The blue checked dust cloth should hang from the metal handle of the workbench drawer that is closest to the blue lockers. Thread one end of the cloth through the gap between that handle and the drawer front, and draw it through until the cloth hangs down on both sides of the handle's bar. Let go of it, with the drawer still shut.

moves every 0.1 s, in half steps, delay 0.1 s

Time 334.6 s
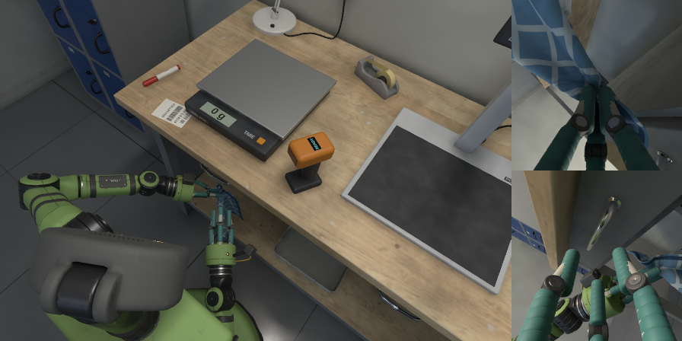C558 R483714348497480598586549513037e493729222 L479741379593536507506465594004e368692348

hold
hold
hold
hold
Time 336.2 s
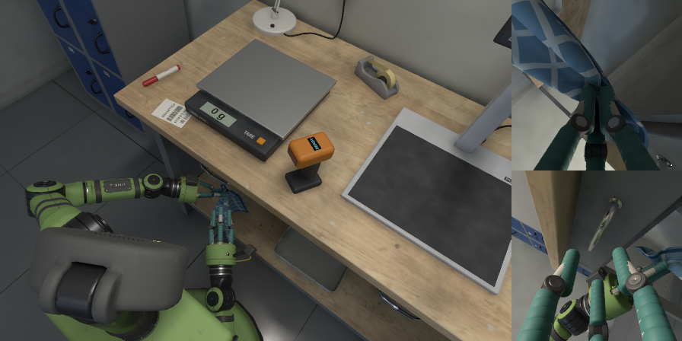C558 R483714348497479598586549513037e494729223 L480741379594534508505464593004e369694347

hold
hold
hold
hold
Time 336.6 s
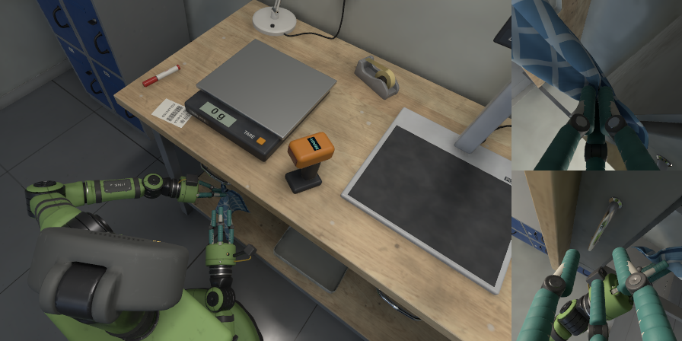C558 R483714348497479598586549513037e494729223 L480741379594534508505464593004e369694347

hold
hold
hold
hold
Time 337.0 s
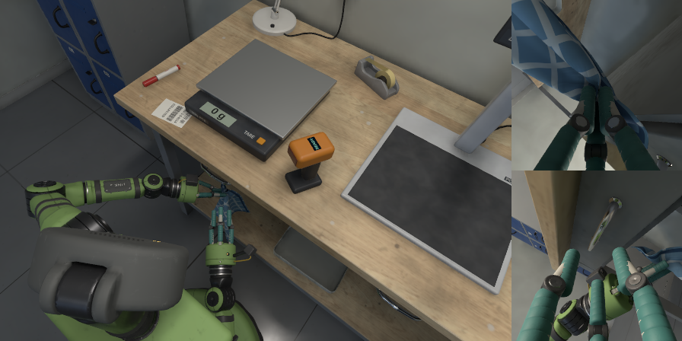C558 R483714348497479598586549513037e494729223 L480741379594534508505464593004e369694347

hold
hold
hold
hold
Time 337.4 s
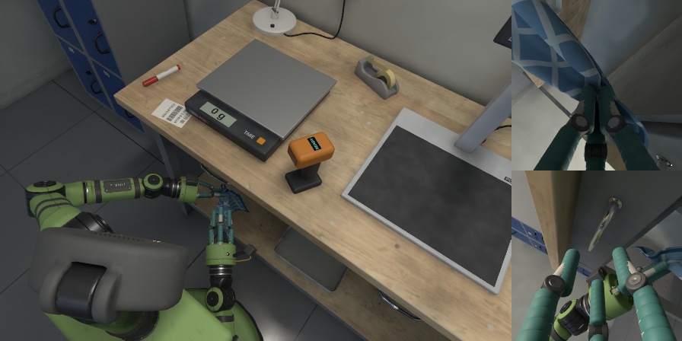C558 R483714348497479598586549513037e494729223 L480741379594534508505464593004e369694347

hold
hold
hold
hold
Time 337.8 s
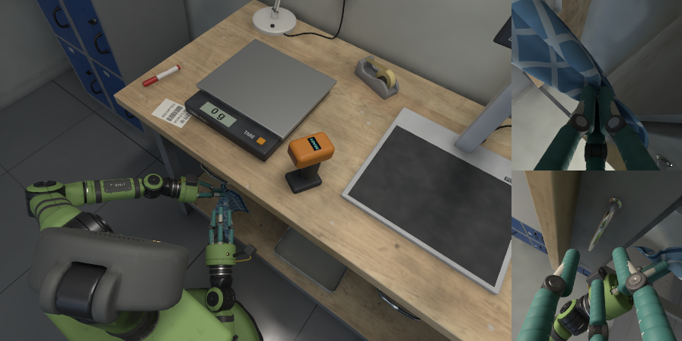C558 R483714348497479598586549513037e494729223 L480741379594534508505464593004e369694347

hold
hold
hold
hold
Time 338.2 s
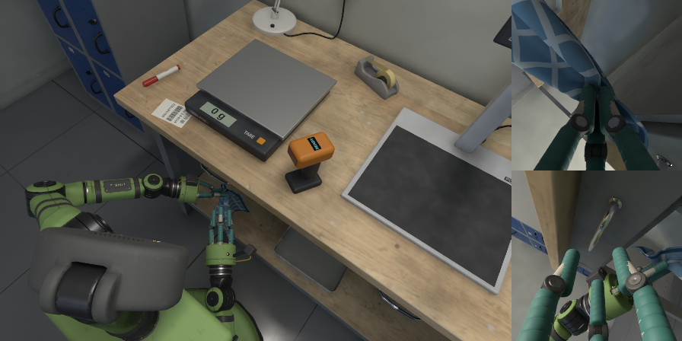C558 R483714348497479598586549513037e494729223 L480741379594534508505464593004e369694347

hold
hold
hold
hold
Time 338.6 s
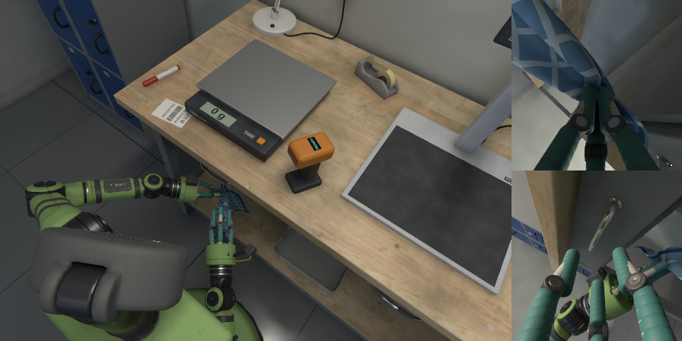C558 R483714348497479598586549513037e494729223 L480741379594534508505464593004e369694347

hold
hold
R500492502502500500500
R498474504508502504500
R498448510516502508500
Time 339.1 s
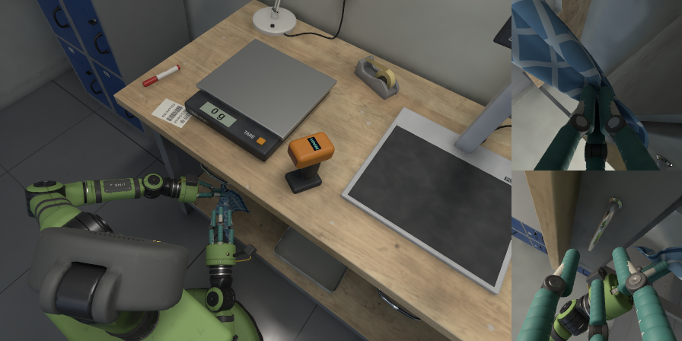C558 R483712348497478597586549514037e494730223 L480741379594534508505464593004e369694347

R496422512526504511500e521510537
R496400514532504517500e535514553
R496388512535506521500e546514567
R496388512533506527500e554510579
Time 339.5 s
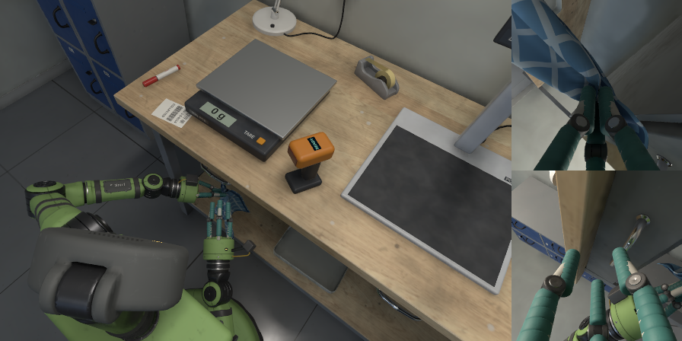C558 R482700350501464593583553519037e498731231 L480741379594534508505464593004e369694347

R494400510527508529500e560504588
R490420512517506530500e567498596
R484448514503504526500e569490600
R476480519489502520500e571482602
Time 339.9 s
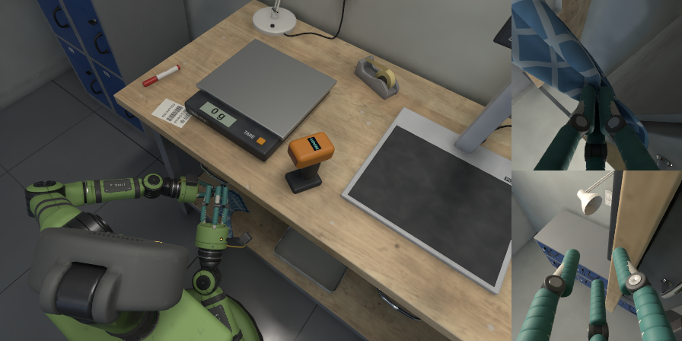C558 R481683352513452587573564524037e509732246 L480741379594534508505464593004e369694347

R471512521476502511500e571472600
R467542523464502501500e569466598
R468564519456502489500e564460590
R472580515451502481500e558456582
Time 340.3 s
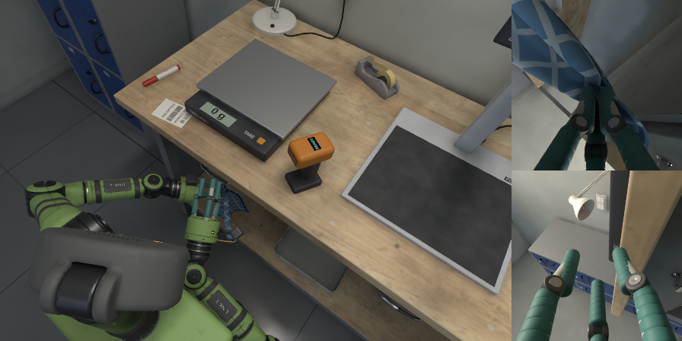C558 R476685355516465592570570514037e520727263 L480741379594534508505464593004e369694347

R480586507451504473500e552454571
R490586500453504471500e544456561
R500576496459504471500e535462549
R504560496467504475500e527470537
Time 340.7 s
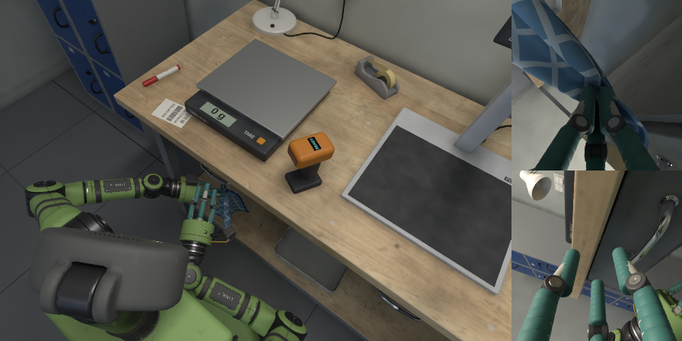C558 R473699356515489598580560495037e528719273 L480741379594534508505464593004e369694347

R506542496477504481500e517480526
hold
hold
R500502500
